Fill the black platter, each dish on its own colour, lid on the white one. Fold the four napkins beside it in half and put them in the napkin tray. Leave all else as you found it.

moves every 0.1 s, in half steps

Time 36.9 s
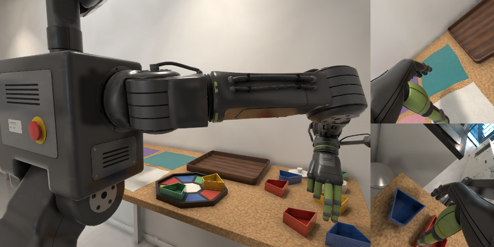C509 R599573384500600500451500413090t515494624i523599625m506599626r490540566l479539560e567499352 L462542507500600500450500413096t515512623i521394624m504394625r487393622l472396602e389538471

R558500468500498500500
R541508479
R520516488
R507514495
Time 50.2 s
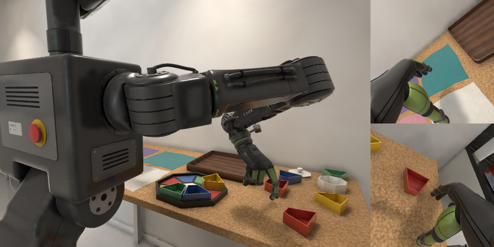C509 R559573411500600500554500416090t515494624i524600625m507599625r490540566l479539560e564493368 L462542508500600500450500413096t515512623i521394624m504394625r487393622l472396602e390539472

R580494460501480498500
R580494460500480497500
R579496462498480499500
R571498465500482500500e505498450
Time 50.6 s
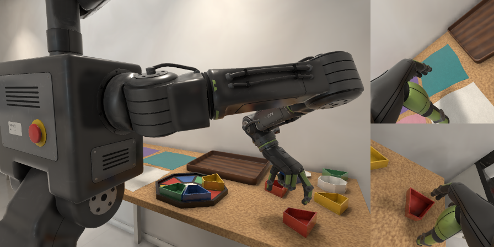C509 R579572402499600500567500426090t515494624i524600625m507599625r490540566l479539560e567493354 L462542507500600500450500413096t515512623i521394624m504394625r487393622l472396602e390539472

R556504474501486498500
R531516484501492498500
R511524493498496499500
R500514497
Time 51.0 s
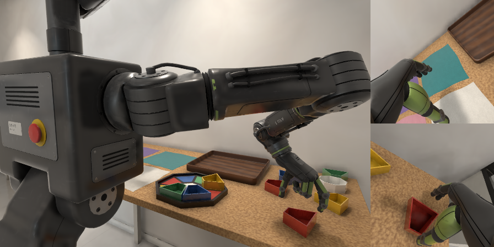C509 R585576399500600499572500430090t515494624i524600625m507599625r490540566l479539560e567494349 L462542507500600500450500413096t515512623i521394624m504394625r487393622l472396602e390538472

Re501510498
hold
hold
R497498500
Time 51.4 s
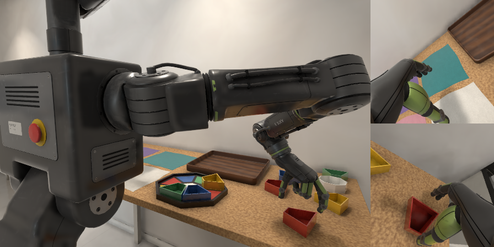C509 R585576398500600499572500430090t515494624i524600625m507599625r490540566l479539560e567495349 L462541507500600500450500413096t515512623i521394624m504394625r487393622l472396602e390538472

R497500500
R497508500
R498516499
R498526499503500500500e502518501
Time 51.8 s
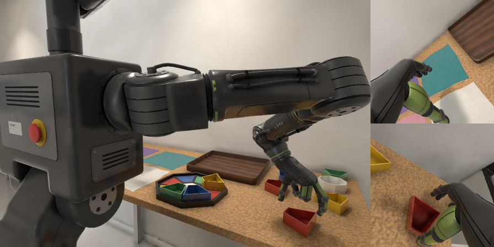C509 R585578399500600499571499430090t515494624i524600625m507599625r490540566l479539560e567496349 L462542508500600500450500413096t515512623i521394624m504394625r487393622l472396602e390538472

R497534500e502526504
R497536500e501524508
R497532500
R497524500
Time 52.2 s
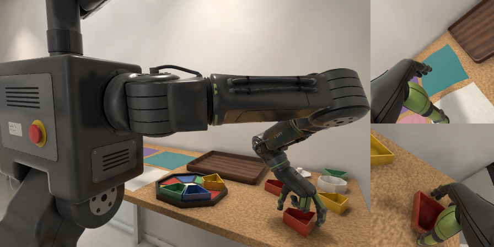C509 R585587399500600500571500430090t515494624i524600625m507599625r490540566l479539560e568501351 L462542508500600500450500413096t515512623i521394624m504394625r487393622l472396602e390539472

R498514499
R498504499
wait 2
R498498499
hold
R497498500
hold
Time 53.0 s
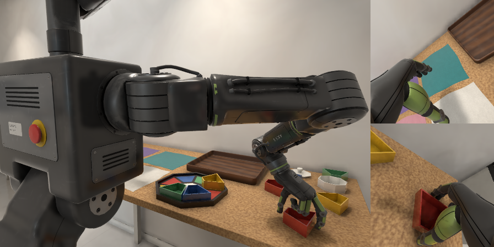C509 R585588399500600500571500430090t515494624i524600625m507599625r490540566l479539560e568502351 L462542508500600500450500413096t515512623i521394624m504394625r487393622l472396602e390539472

hold
Rt500504500i499497500m500498500
Rt500513500i499488500m500488500
Rt500513500i500488500
Rt500512500i500489500m500488500
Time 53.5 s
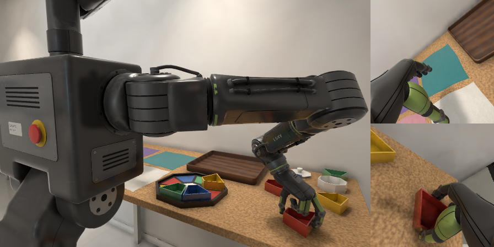C509 R585588399500600500571500430074t515503624i523591626m507592626r490540566l479539560e568502352 L462542507500600500450500413096t515512623i521394624m504394625r487393622l472396602e390539472

Rt500502500i501500500m499500500
Rt501508500i500498500m500498499r500500499l500500499
Rt501515500i499495500m500495499r500500497l500500497
Rt501518499i499492500m500492499l501500497
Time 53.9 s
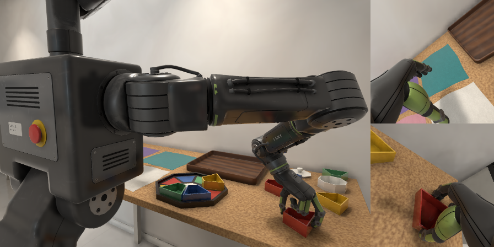C509 R585588399500600500571500430069t515506624i524590625m507590625r490540564l479539558e568502352 L462542508500600500450500413096t515512623i521394624m504394625r487393622l472396602e390539472

Rr500500497
Rt500517499i500490500m500491499r500500497l501501497
hold
Rr500500497l500500498
Ri499491500r500500497l500500498
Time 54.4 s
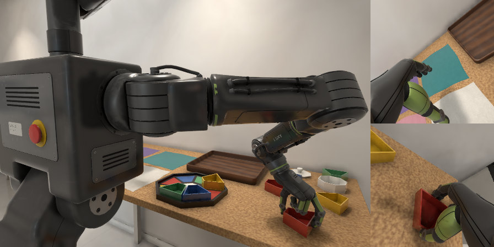C509 R585588399500600500571500430068t515506624i524589625m507589625r490540560l479540554e568502352 L462542508500600500450500413096t515512623i521394624m504394625r487393622l472396602e390539472

hold
hold
Rt501517499r500501498l500501499
R496496499
hold
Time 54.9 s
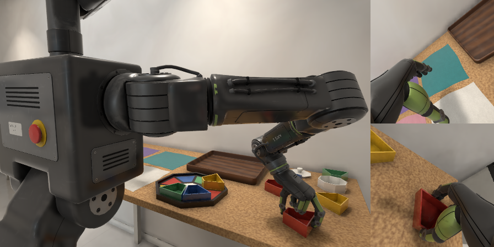C509 R585588399500600500571500430068t515506624i524589625m507589625r491541557l479541552e568502352 L462542508500600500450500413096t515512623i521394624m504394625r487393622l472396602e390539472

Rr499501499l500501499
R498496499
hold
R498490499r500502499e500492503
R498472499e500482497
R498454499
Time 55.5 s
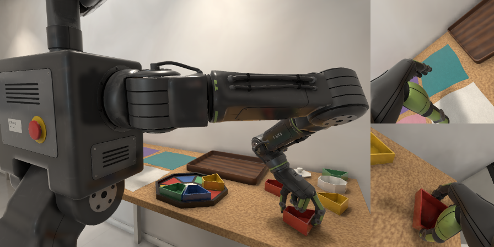C509 R585587399500600500571500430068t515506624i524589625m507589625r490542556l478541551e568500351 L462541507500600500450500413096t515512623i521394624m504394625r487393622l472396602e389538471

R497438497
R492428504500504500500
R480440512499516502500
R469460521500526500500
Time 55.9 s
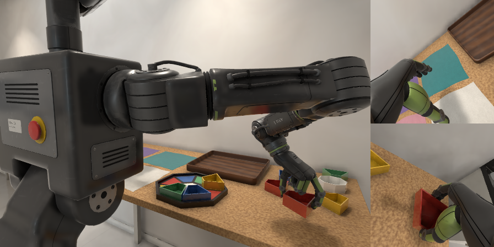C509 R583573400500600501568501426068t515506624i524589625m507589625r490543556l478541551e567496349 L462541507500600500450500413096t515512623i521394624m504394625r487393622l472396602e389538471

R461480528498532499500
R459492528498534499500
R459496528500536500500
R460498526502536501500
